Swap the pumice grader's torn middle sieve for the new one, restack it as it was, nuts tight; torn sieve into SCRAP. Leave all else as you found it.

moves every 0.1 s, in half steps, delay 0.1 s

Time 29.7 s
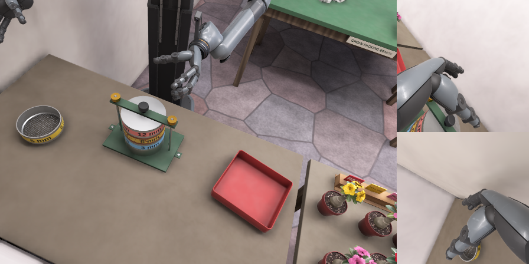C555 R376641429526524406410542486096t517487622i529606624m506607625r482607621e426597553 L502630386413514452451500587096t517513622i529394624m506393625r482393621e585602494

hold
B500500503
B500500512
B500500525
R502500499 L503500500 B500500538
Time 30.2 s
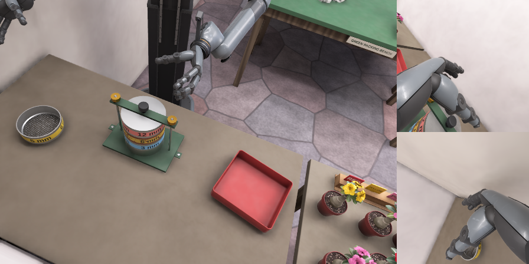C555 R378641427528524407411542484096t517487622i529606623m506607625r482607621e426597553 L504630386414514450450500586096t517513622i529394624m506393625r482393621e585603495

B500500549
R503498498 B500500558
L503500500 B500500564
R502500499 B500500569
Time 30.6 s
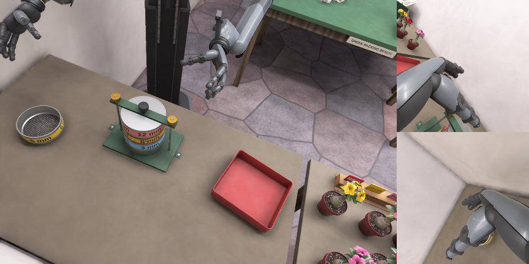C555 R395641409542524412414542471096t517487622i529606623m506607625r482607621e423597542 L526630389423514437437500577096t517513622i529394624m506393625r482393621e589602508

B500500574
B500500577
L501500502 B500500576
B500500574
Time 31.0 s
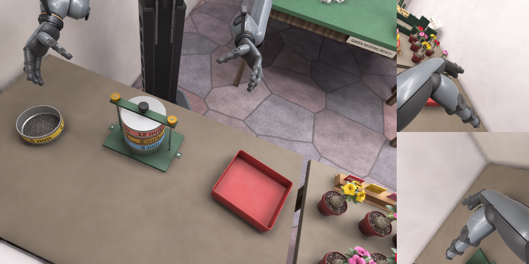C555 R424641390561524424423542452096t517487622i529606623m506607625r482607621e421597526 L556630400439514422421500561096t517513622i529394624m506393625r482393621e591602529

B500500570
B500500565
B500500557
R498500501 B500500547
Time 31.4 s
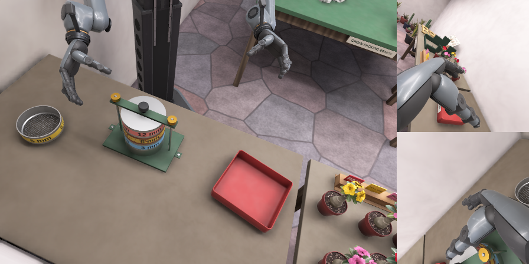C555 R454641378575524438435542437096t517487622i529606623m506607625r482607621e423597510 L581630415457514411410500543096t517513622i529394624m506393625r482393621e588602549

L499500498 B500500536
B500500524
R497500500 L498498497 B500500513
R496500501 L496498498 B504500503
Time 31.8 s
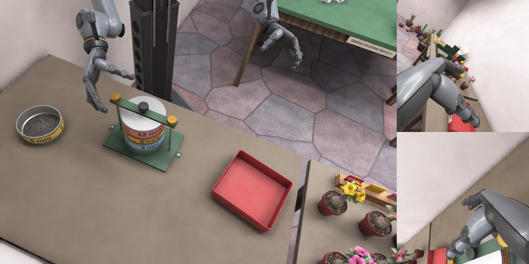C555 R469641374581524446441542431096t517487622i529606623m506607625r482607621e425597501 L592630424466514407406500534096t517513622i529394623m506393625r482393621e584602560

B516500499
L500502497 B532500499
B544500500
B551500500
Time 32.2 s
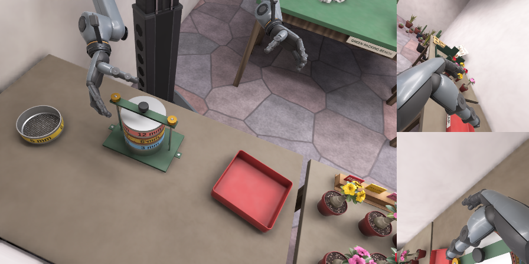C555 R473640369581523446442542430096t517487622i529606623m506607625r482607621e429597495 L596629418466513407406501534096t517513622i529394623m506393625r482393621e588603555

B550500500
B542500500
B529500500
B513500499
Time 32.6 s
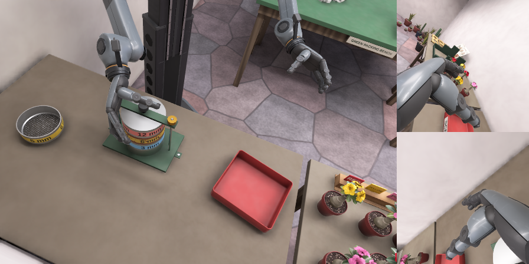C555 R489642350581525446441542431096t517487622i529606623m506607625r482607621e443597479 L612631400466514407406499534096t517513622i529394623m506393625r482393621e601603538

B502500494
B498500484
B499500470
R499502496 L502502493 B500500457
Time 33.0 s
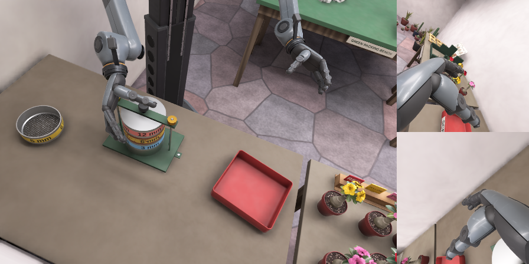C555 R484640352579524444440542432096t517487622i529606623m506607625r482607621e444597478 L608630398464514408407500537096t517513622i529394623m506393625r482393621e604602534

B501500446
L498502494 B500500438
R497500502 B500500432
B500500428
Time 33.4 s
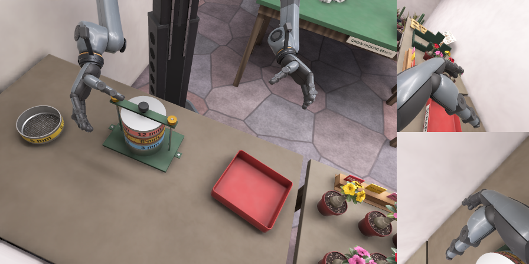C555 R459641358569524431429542444096t517487622i529606623m506607625r482607621e441597489 L590631382448514415415500552096t517513622i529394623m506393625r482393621e608603520

B500500425
B500500425
B500500427
B500500431
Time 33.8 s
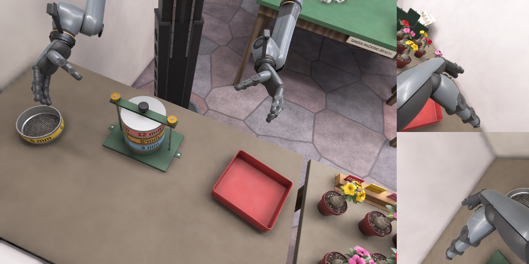C555 R428641375551524418418542461096t517487622i529606623m506607625r482607621e441597506 L560630369431514429429500570096t517513622i529394623m506393625r482393621e610603499

B500500438
B500500446
B500500456
L503500500 B500500468
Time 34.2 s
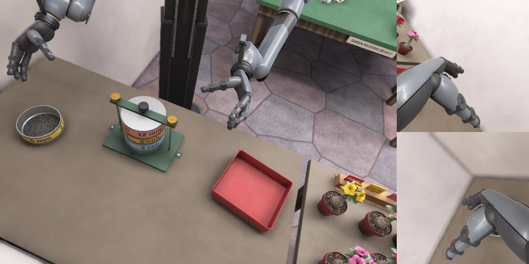C555 R406641393535524410412542477096t517487622i529606623m506607625r482607621e443597521 L535630363419514443443500582096t517513622i529394623m506393625r482393621e608603480

R503500498 L504500499 B500500480
L504500499
R503498498
L503500500
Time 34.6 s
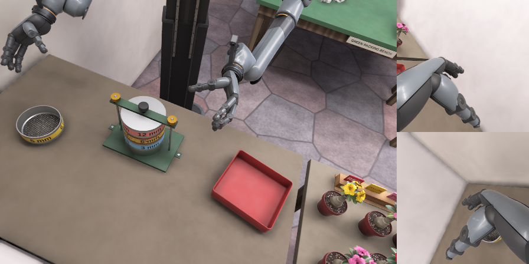C555 R401641399530524408411542482096t517487622i529606623m506607625r482607621e445597526 L529630362416514447447500585096t517513622i529394623m506393625r482393621e606603474

hold
hold
hold
Rt500502501i500498501m500497500r500497500 L498500501501498507500t500498501i500502501m500503500r500503500
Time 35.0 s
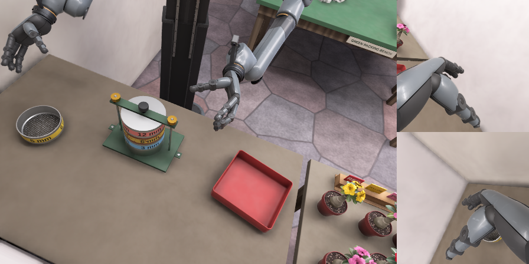C555 R402641399531524408411542481096t517487622i529606623m506607625r482607621e445597525 L529630362416514447447500585096t517513622i529394623m506393625r482393621e606602474

Rt500508502i499492501m500492500r501492500 L498500501502494516500t500492502i499508501m500508500r501508500
Rt500511501i499489501m500488500r501488500 L494498502505490529500t500489501i499511501m500512500r501512500
Rt500508501m500488500r501489500 L492496503508486542500t500489501i499512500m500512500r501512500
Rt500505500i500496500m500495500r500495500 L491496505510482551500i500504500m500501500r501506500
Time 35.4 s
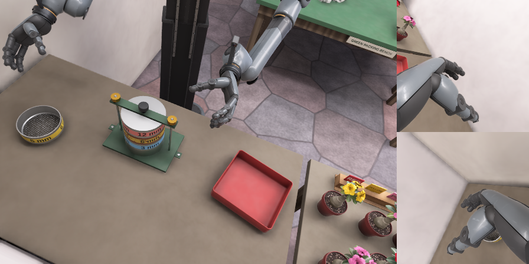C555 R402641399531524408411542481084t517496624i528596625m506597625r483597621e445597525 L528630362418501443443489581083t517504624i528404625m506403625r483403621e605603474

Rt500501500i500499500m500499500r500497500 L488496507510480554500t500488501i500506501m500503500r501506500
Rt500509501i500495501m500499500 L487496506511482553500t500498500i500503500m500502500r500502500
Rt500502500i500498500m500498500 L488496504512482554500t500498500i500504500m500505500r500503500
Rt500506500i500497500 L487496506512482554500t500500499i500499500m500501500
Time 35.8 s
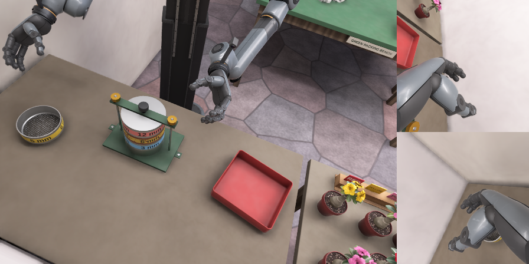C555 R401641399531524408411542481074t517502624i528592625m506594625r483593621e445597525 L526628363432475431443459571070t517495624i527411625m506407625r483409621e597607477

Rt500514500i499492500m500495500 L487494506512482554500t501482499i500508500m500505500
Rt500502500i500499500m500498500 L487494506512482554500t500500499i500501500m500502500
R502500499t500495500i500502500m500501500 L487492506514482553500t500493500i500505500m500504500
R509494498504496505500 L484490505514484553500t499509500i500496500m500501500e464506506
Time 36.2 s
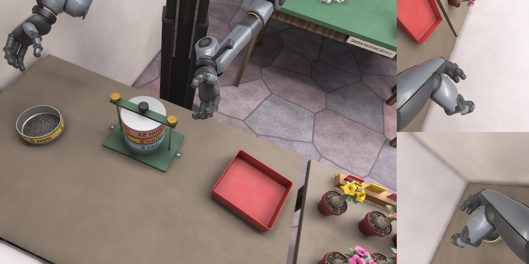C555 R402641399531524408411542481063t517509624i527588625m506590625r483592621e445597525 L524626364457458420457431559059t517488623i527414625m506411625r484410621e586610480

R519488495509492508500 L485490504517484553500m500500499e483502488
R534480491516488513500 L485490504517484553500m500499500e489500480
R546472487521484519500 L485490504518482552500e491500476
R550468486523482523500 L485488504520482551500e493498472
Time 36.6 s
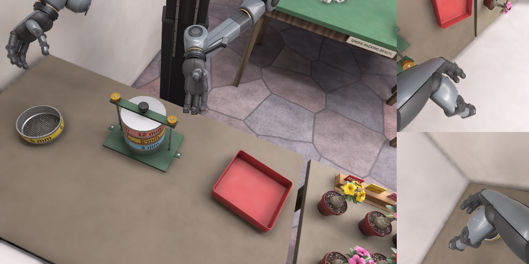C555 R407638397534534413409536479073t517502624i528591625m506592625r483592621e442595527 L522623365486456411483413546067t516495624i527411625m506411624r484410621e581611479

R550468486524482524500 L482486504521484552500e495498471
R549468484524482524500 L482486504523484551500e496496470
R550468483525480521500 L484484505524484550500e498494466
R552468482525480521500 L485484504524484550500e501492463
